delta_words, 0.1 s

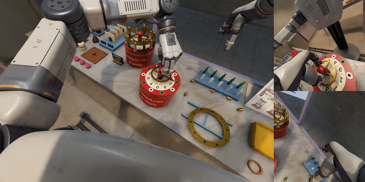R 341 240 397, 0 100 0, 26 0 97, 96, tips 15 -12 123, 21 106 124, 4 106 125, -13 107 122, -28 104 102. L 114 344 343, 1 100 -5, -26 5 97, 34, tips 15 -21 124, 24 -71 125, 6 -70 126, -10 -42 58, -21 -40 53. Camera 551, 0 84 54, 100 0 0

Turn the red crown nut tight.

R right 0 L left 1 tipaway 1 ccw 32 close 1t500499500i500499500m500499500r500501504l500500503
